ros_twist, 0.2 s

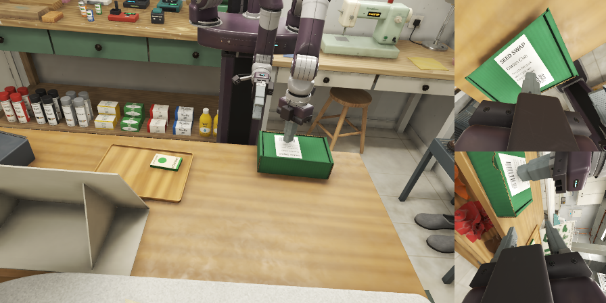R 443 18 938, 93 -7 -37, 37 -3 93, 60. L 544 113 907, 6 -1 -100, -74 -67 -4, 0. Base. Camera 1348 -95 1473, -78 2 -62, -3 100 7

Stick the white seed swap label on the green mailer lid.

right_twist: {linear: {x: -0.002, y: 0.000, z: 0.001}, angular: {x: 0.00, y: 0.00, z: 0.00}}
right_gripper: {position: 0.060}
left_twist: {linear: {x: -0.087, y: 0.002, z: -0.029}, angular: {x: 0.00, y: 0.00, z: 0.00}}
left_gripper: {position: 0.000}
cmd_vel: {linear: {x: 0.000, y: 0.000}, angular: {z: 0.00}}
